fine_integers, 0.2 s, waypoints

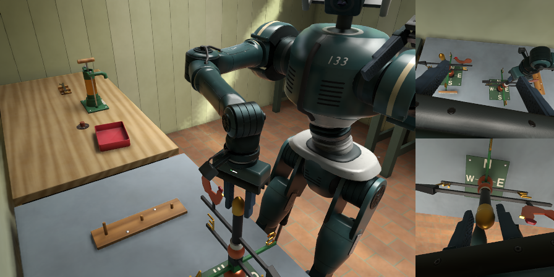R 462 108 283, 0 1 -100, 27 -96 -1, 38. L 363 316 603, 76 -16 -63, -23 -97 -4, 110. Base. Camera 830 498 761, -51 -70 -50, -81 59 0
46216,10756,28266,-31037,-4334,12,3766,36318,31643,60330,27566,-3499,13203,11000,0,0,0

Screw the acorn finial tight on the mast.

46228,10750,28259,-30952,-4913,22,2566,36319,31633,60333,27570,-3506,13202,11000,-15,-27,-2
